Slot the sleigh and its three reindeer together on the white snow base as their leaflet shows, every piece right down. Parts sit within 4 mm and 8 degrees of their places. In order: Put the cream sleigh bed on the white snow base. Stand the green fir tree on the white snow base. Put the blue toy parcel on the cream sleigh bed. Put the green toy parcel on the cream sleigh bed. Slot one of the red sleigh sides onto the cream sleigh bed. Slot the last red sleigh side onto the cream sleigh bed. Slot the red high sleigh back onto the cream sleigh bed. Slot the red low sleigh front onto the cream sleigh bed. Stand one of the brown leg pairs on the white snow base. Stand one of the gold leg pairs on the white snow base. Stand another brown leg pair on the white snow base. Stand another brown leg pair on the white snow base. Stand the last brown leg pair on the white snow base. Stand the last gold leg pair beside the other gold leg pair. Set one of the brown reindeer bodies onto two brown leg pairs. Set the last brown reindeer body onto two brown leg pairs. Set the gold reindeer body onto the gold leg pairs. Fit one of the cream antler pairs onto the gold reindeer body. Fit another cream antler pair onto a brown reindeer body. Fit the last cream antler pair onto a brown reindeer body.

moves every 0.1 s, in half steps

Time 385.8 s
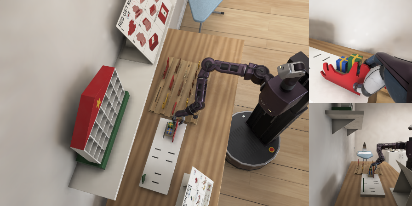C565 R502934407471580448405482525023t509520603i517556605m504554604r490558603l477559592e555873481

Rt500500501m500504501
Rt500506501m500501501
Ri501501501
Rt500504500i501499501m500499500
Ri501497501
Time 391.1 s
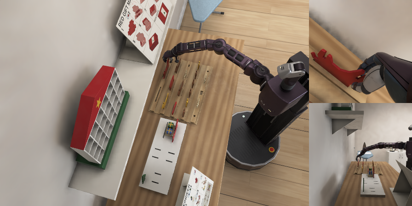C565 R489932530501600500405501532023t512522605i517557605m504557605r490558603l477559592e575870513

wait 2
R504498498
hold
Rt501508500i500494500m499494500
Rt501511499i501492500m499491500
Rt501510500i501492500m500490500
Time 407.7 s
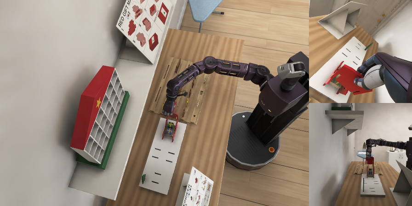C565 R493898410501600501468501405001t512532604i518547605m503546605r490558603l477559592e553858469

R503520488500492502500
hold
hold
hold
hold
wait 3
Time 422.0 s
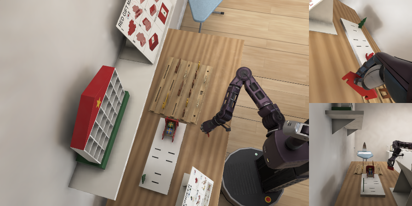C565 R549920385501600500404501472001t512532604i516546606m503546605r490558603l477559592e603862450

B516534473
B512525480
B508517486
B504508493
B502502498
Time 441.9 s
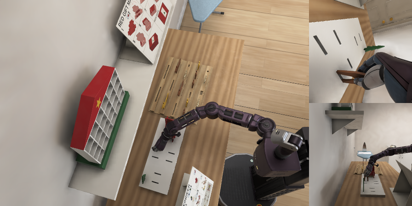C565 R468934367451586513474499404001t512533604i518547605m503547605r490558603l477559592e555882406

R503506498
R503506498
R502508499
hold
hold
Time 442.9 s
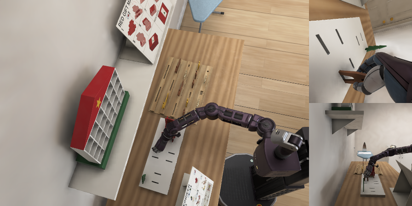C565 R468936367451586513474499404020t509521604i517554605m503554604r490558603l477559592e555883405

Rt500499500i501504500m500504501
Rt500504501m500501501
R503500498t500505501i501499501
Rt500504501i500499501
hold
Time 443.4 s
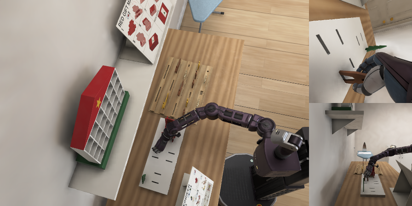C565 R468936367451586513474499404023t509521604i518557605m503557605r490558603l477559592e555883405

hold
Rm501500500
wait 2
R502484499t503499500
R502468499
R502450499500502500500
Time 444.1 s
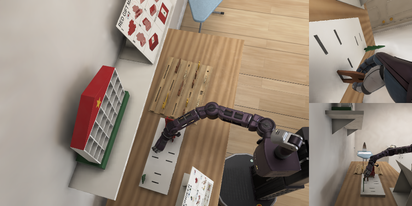C565 R468933367451586513474499404022t511522605i518557605m504557605r490558603l477559592e555881406

R507438503500504500500
R522434529502518499500e519442545
R542438558502536499500
R559452583500550500500
R567466595498558501500
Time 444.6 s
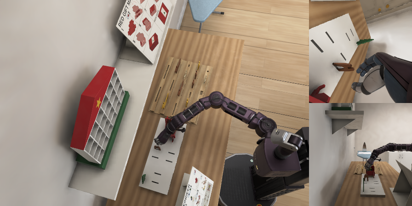C565 R475919378455586524453500412023t512522604i518557605m504557605r490558603l477559592e562867419

R566478598499560498500
R566484600499562498500
R567484602499562498500
R567486602500562500500
R565486603502562499500
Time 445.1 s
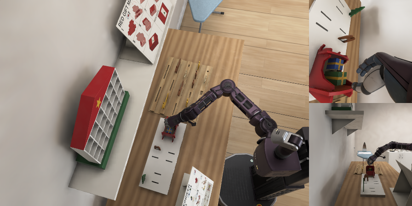C565 R493914404473586542415499447023t512522604i518557605m504557605r490558603l477559592e579865435

R566486605501564497500
R566486605501564497500
R566490605501564497500
R565498606501562497500
R563510603501560497500
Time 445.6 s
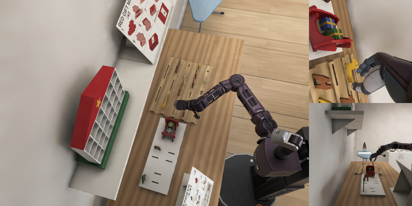C565 R510912431499587550400499499023t512522604i518557605m504557605r490558603l477559592e592866443

R557534592502554499500
R547554572502544499500
R528560544502528499500e505508504
R515554522501514497500
R505532504
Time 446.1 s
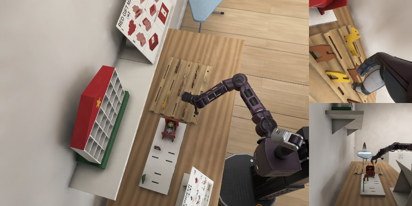C565 R520924447516587548405500531023t512522604i518557605m504557605r490558603l477559592e597868444

R502514499500500500500
R501500497
hold
hold
R499520498
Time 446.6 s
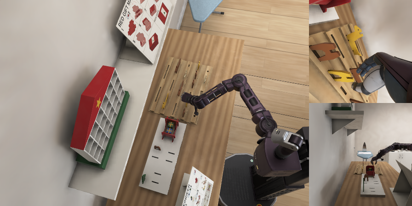C565 R521925448516587548405500531023t512522604i518557605m504557605r490558603l477559592e597869444

R499542498
R501552497
R502544499
R502526499
hold
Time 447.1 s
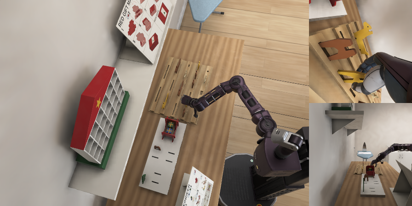C565 R520936448516586548405500531023t512522604i518557605m504557605r490558603l477559592e594872443

R501500497
hold
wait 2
Rt501507500i500494500m500494500
Rt501511500i500492500m499492501
Rt501510500i500492500m500491501
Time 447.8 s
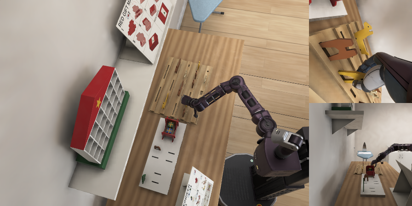C565 R520936448516587548405500531010t513529605i518551606m503551606r490558603l477559592e594872443

Ri500493500m500493500
hold
Rt500502500m500497499
Rt500504499i500496498m500496498
Rt500506498i500495497m500495497
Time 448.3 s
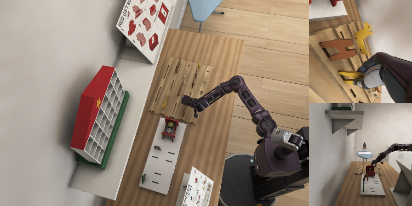C565 R520936448516587548405500531003t513531605i518546605m503546605r490558603l477559592e594872443

Rt499508497i500494497
Rt499510496
Rt500513495i499494498
hold
hold
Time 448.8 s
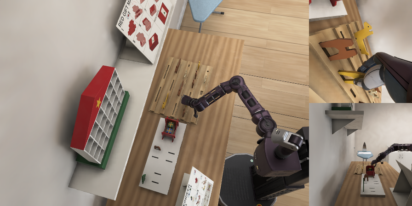C565 R520936448516587548405500531001t513532604i517546605m503546605r490558603l477559592e594872443

R501488497
R501476497
R502464499
R502454499
R502434499
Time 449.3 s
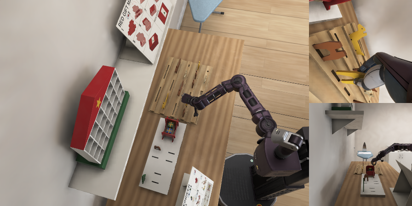C565 R520928448515587548405500531001t513532604i517546605m503546605r490558603l477559592e596870444

R498412494
R491398477500492500500
R483396454500484500500e494470495
R472412423502472499500e476470490
R461438401502464499500e463476484
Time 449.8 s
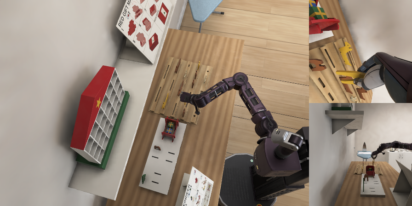C565 R516905436508586550401500517001t513532604i517546605m503546605r490558603l477559592e595864444

R455466388500458500500e454480478
R453482382500456500500e449484474
R454492379500456500500
R453496377500454500500
R454496379500454500500
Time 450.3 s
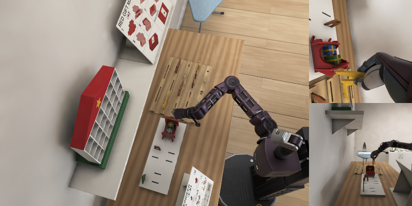C565 R503901407489586550402500478001t513532604i517546605m503546605r490558603l477559592e582860437

R454496379499454498500
R452494380498454501500e444488453
R452496380498454501500
R453496382498456501500
R455496381500456500500
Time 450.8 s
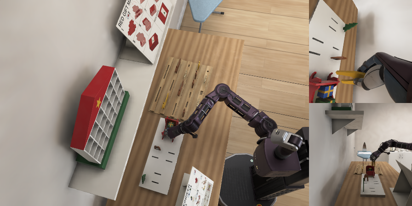C565 R490900376471587541419501442001t513532604i517546605m503546605r490558603l477559592e567858424

R452494380498454501500
R452496380498454501500e449498428
R452496380498454501500e453498423
R453498382501454502500
R453510384499454503500
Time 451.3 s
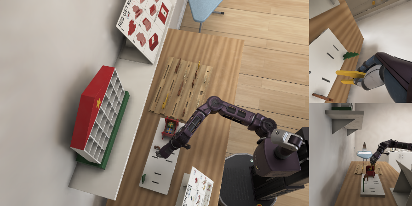C565 R477900345458587527448501414001t513532604i517546605m503546605r490558603l477559592e553858404

R452526387498456501500
R459556404498462501500
R470582424499470503500
R482602456499484503500
R493602483e497558471
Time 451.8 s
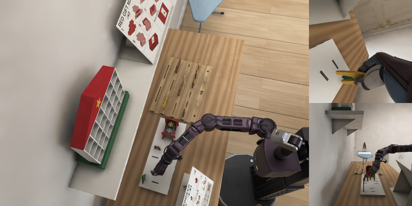C565 R468918326452587514471500404001t513532604i517546605m503546605r490558603l477559592e546871383

R500586500e501544487
R503564501500500500500
R503536501
hold
hold
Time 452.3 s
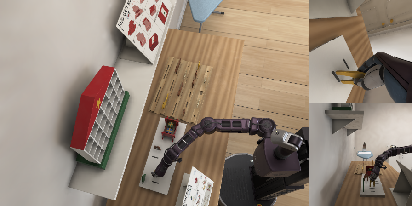C565 R468929326452587514471500404001t513532604i517546605m503546605r490558603l477559592e547879381

hold
R500508500499492498500
R497516499497488495500
R497514499496490498500
hold
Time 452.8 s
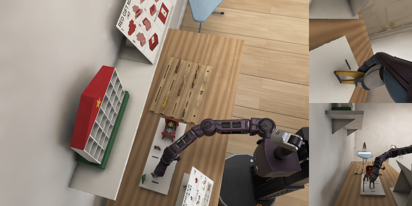C565 R468932326453588510477498403001t513532604i517546605m503546605r490558603l477559592e547882379

hold
hold
R503500498502500499500
R503500498501500497500
R503500498
R502502499
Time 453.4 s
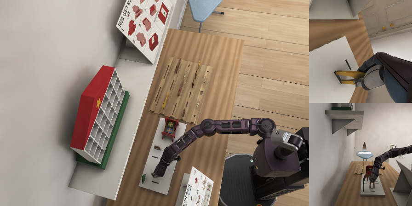C565 R468932326454588510477499403001t513532604i517546605m503546605r490558603l477559592e547882379

R502504499
R502506499
R502506499
R502506499
R503506498
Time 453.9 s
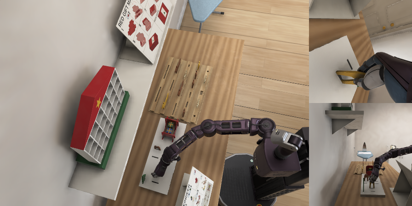C565 R468934326454588510477499403001t513532604i517546605m503546605r490558603l477559592e547883379

R503506498
R502508499
R502508499
hold
hold
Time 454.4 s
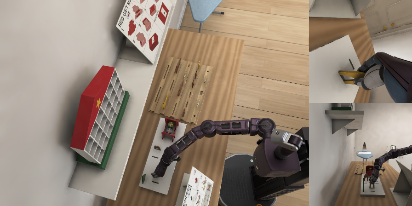C565 R468935326454588510477499403001t513532604i517546605m503546605r490558603l477559592e547884378

hold
R502500499t497488499i500508500m500508499
Rt497483498i499508500
Rt498483498i498508500m501508499
Rt499492500i500508500m500508501
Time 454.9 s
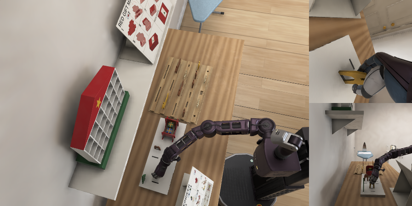C565 R468936326454588510477499403025t510517602i516554605m504554604r490558603l477559592e547884378

Rt500502501i501504500m500504501
Rt500506501i501501500
Rt500506501i501499500
hold
hold
hold
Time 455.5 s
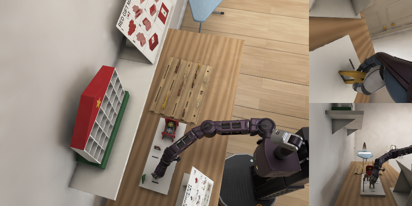C565 R468936326454588510477499403022t510522604i518557605m503557605r490558603l477559592e547884378

R503486498t503499500
R503470498
R503452501
R506440508500504500500
R520446540501518497500e503448561
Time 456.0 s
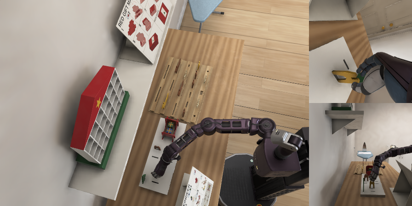C565 R468927327454588510476499403023t513522604i518557605m503557605r490558603l477559592e547880381

R535456573498536494500
R546470599497548492500
R551478608497552492500
R552484612496554493500
R551488610496554493500
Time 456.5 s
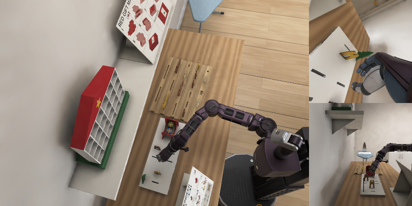C565 R479920351465591524441499419023t513521604i518557605m503557605r490558603l477559592e554868406

R551488610496554493500
R550486613496554493500
R550486613496554493500e553488568
R550488613496554493500
R550488613495554496500
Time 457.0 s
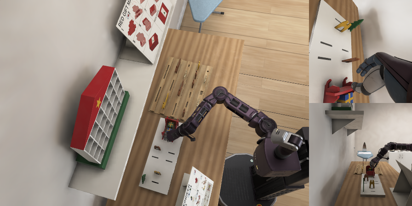C565 R492917380483593531411499455023t513521604i518557605m503557605r490558603l477559592e567866425

R552488615495554496500
R552488615495554496500
R549488614495554496500
R550494616493554497500e564494541
R550502613494554499500
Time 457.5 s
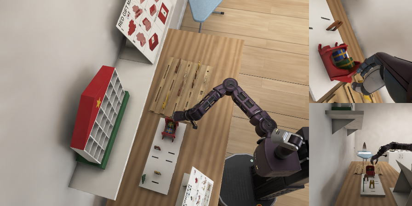C565 R505915410500596530400499500023t513521604i518557605m503557605r490558603l477559592e583866438

R547518601494548499500
R540536587496542501500
R525548558497528499500
R513548530500514500500
R506530508
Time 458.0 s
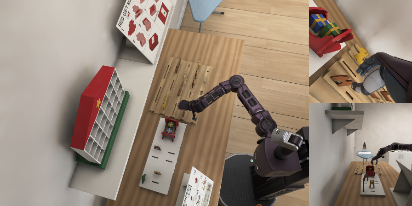C565 R514924429508597525405500531023t513521604i518557605m503557605r490558603l477559592e592869442

R503512501500502500500
hold
R501498497
hold
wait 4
R498522497
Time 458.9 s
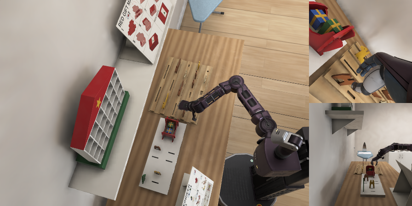C565 R514925429508597524405500531023t513521604i518557605m503557605r490558603l477559592e592870442

R498544497
R499552498
R500544500
R502526499
hold
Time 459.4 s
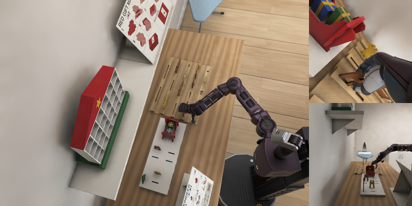C565 R514936429509597524405500531023t513521604i518557605m503557605r490558603l477559592e590873441

R501500497
hold
hold
Rt501511500i500492500m500492501
hold
Ri500492500m500491500
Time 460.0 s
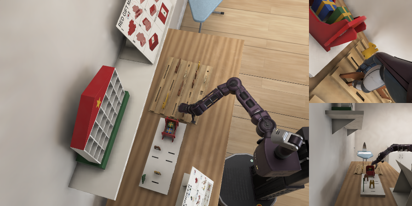C565 R514936429508597524405500531010t514529604i518551605m503552606r490558603l477559592e590873441

Rt500504500i500494500m500494499
hold
Rt499503500i500496499m500497499
Rt499505500i499495499m500496500
Rt499508499i499494499m500495500
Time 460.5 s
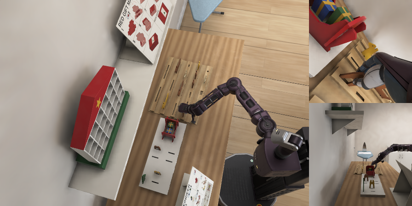C565 R514936429508597524405500531003t513531605i518546606m503546605r490558603l477559592e590873441

Rt499510497
Rt499511495i500494497m501495498
R502500499i500498499m501496497
hold
hold
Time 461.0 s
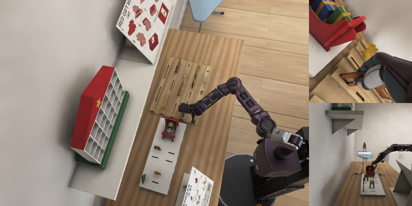C565 R514936429508597524405500531002t513532604i518547606m504546606r490558603l477559592e590873441

R501488497
R501474497
R502462499
R502452499
R502432499e509476506
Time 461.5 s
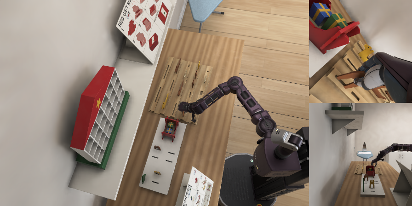C565 R514929429508597525405500531002t513532604i518547606m504546606r490558603l477559592e591871442

R499412496500498500500e509472506
R498394482500492500500e504466499
R491388462502482499500
R479406430502462499500
R470440399500446500500
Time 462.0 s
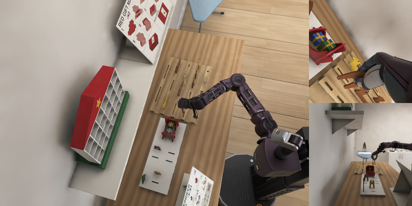C565 R511905422505597526402500518002t513533604i518547606m504546606r490558603l477559592e590863442

R463474382500436500500
R462496376500432500500
R461508372500430500500
R462514373500430500500e446498464
R462516373500430500500e441498456
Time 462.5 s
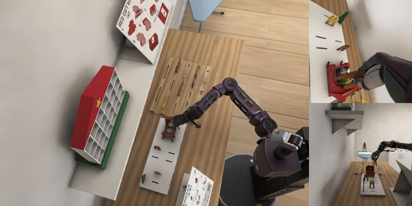C565 R501903391490596525409501460002t513533604i518547606m504546606r490558603l477559592e577862434

R462516376498430501500e439504450
R462520373497430499500
R462526376498432501500
R462538381498434501500
R466554390498438501500
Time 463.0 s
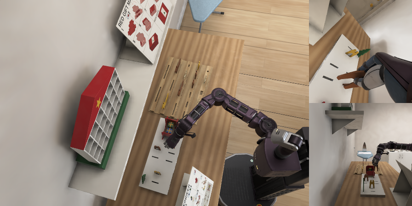C565 R491909360478597514448501415002t513533604i518547606m504546606r490558603l477559592e561865418

R475576413500452500500
R482588442498468501500
R493580471498484501500e486544469
R499562488
R503534498501498502500
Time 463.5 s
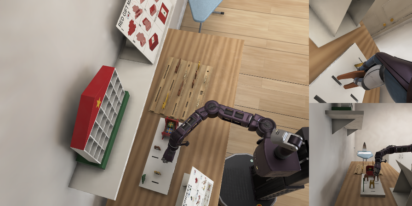C565 R486927346475597507471500404002t513533604i518547606m504546606r490558603l477559592e554877405

hold
R502500499
hold
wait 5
R506508501485486503500
R508514504475474505500
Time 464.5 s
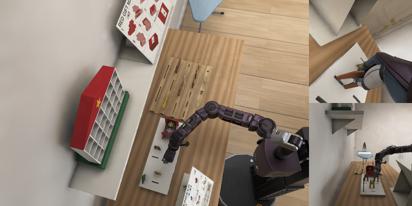C565 R487930346474597504475497403002t513533604i518547606m504546606r490558603l477559592e555879406

R504514507479478505500
hold
R502500496
hold
hold
